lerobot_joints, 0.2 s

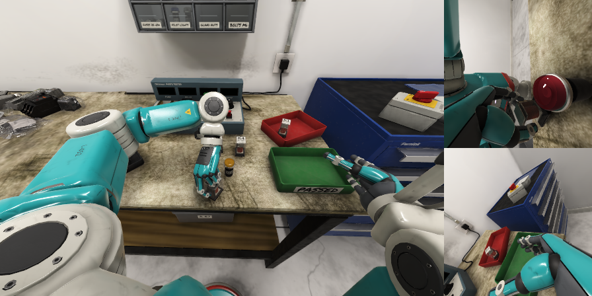R joints 30 -7 -22 142 -2 -97 107, 358 -8 1046, 56 82 -14, 73 -56 -39, 63, tips 10 -8 81, 14 69 82, 3 70 83, -8 70 80, -19 69 68. L joints 74 67 -67 110 -54 106 45, 242 177 937, 3 -41 -91, 100 7 0, 31, tips 10 -11 82, 16 -51 83, 4 -52 82, -7 -27 40, -14 -26 36. Torso joints 332. Camera 110 52 1226, 58 44 -69, 60 -80 0
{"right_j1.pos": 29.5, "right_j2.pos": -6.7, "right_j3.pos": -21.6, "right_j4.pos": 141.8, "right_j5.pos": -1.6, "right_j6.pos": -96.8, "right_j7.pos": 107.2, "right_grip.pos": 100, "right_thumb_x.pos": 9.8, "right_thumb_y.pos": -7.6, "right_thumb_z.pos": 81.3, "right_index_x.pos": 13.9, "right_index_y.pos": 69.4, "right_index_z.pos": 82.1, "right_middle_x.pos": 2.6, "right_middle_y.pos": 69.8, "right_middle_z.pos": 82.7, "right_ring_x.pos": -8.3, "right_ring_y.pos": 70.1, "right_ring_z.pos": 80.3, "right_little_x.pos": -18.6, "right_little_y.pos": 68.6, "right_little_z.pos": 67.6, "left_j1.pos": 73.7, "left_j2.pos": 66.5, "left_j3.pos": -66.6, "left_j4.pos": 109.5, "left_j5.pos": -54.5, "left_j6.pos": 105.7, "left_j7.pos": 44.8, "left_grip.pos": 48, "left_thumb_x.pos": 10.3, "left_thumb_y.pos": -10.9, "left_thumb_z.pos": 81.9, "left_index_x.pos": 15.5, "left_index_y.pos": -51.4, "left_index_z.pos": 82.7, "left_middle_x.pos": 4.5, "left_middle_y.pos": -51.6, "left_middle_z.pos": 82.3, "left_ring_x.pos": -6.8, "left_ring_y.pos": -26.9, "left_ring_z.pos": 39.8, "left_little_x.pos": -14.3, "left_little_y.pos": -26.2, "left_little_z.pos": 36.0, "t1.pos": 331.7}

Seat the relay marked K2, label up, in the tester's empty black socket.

{"right_j1.pos": 29.5, "right_j2.pos": -6.7, "right_j3.pos": -21.6, "right_j4.pos": 141.7, "right_j5.pos": -1.6, "right_j6.pos": -96.8, "right_j7.pos": 107.2, "right_grip.pos": 100, "right_thumb_x.pos": 9.8, "right_thumb_y.pos": -7.6, "right_thumb_z.pos": 81.3, "right_index_x.pos": 13.9, "right_index_y.pos": 69.4, "right_index_z.pos": 82.1, "right_middle_x.pos": 2.6, "right_middle_y.pos": 69.8, "right_middle_z.pos": 82.7, "right_ring_x.pos": -8.3, "right_ring_y.pos": 70.0, "right_ring_z.pos": 80.3, "right_little_x.pos": -18.6, "right_little_y.pos": 68.6, "right_little_z.pos": 67.6, "left_j1.pos": 74.2, "left_j2.pos": 66.5, "left_j3.pos": -66.4, "left_j4.pos": 109.3, "left_j5.pos": -54.0, "left_j6.pos": 106.3, "left_j7.pos": 45.2, "left_grip.pos": 25, "left_thumb_x.pos": 11.2, "left_thumb_y.pos": -25.2, "left_thumb_z.pos": 79.0, "left_index_x.pos": 14.8, "left_index_y.pos": -43.6, "left_index_z.pos": 81.7, "left_middle_x.pos": 4.3, "left_middle_y.pos": -44.8, "left_middle_z.pos": 80.5, "left_ring_x.pos": -6.8, "left_ring_y.pos": -26.9, "left_ring_z.pos": 37.8, "left_little_x.pos": -13.3, "left_little_y.pos": -27.2, "left_little_z.pos": 34.0, "t1.pos": 331.7}
